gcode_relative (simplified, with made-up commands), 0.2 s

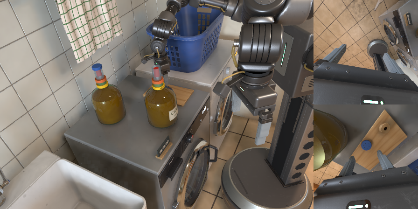R 560 -257 134, -1 0 -100, 16 -99 0, 66. L 479 435 421, 0 0 -100, 0 -100 0, 110. Base. Camera 736 831 857, -9 -78 -63, -97 20 -12

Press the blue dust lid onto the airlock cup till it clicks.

T1 G91 G1 X-0.8 Y-2.2 Z-40.8
